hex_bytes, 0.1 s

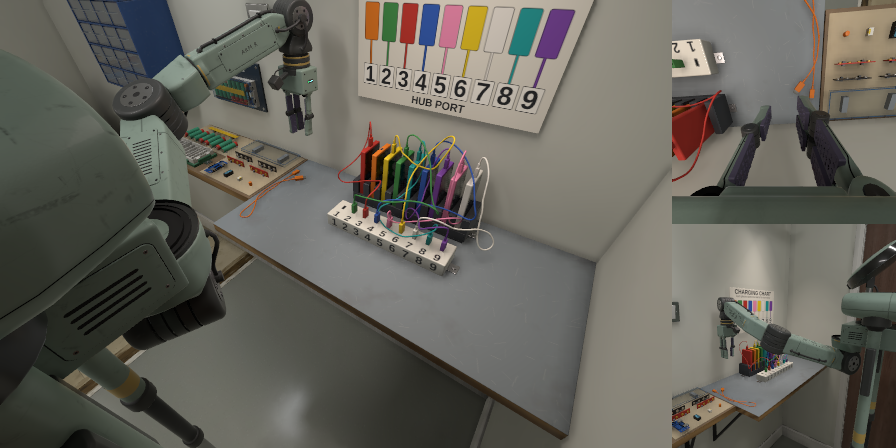R -104 350 794, -2 100 -3, -76 0 65, 33. Base. Camera 534, -3 66 75, 100 4 0

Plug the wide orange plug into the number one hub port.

8368799047DB7EF9C0960800800800
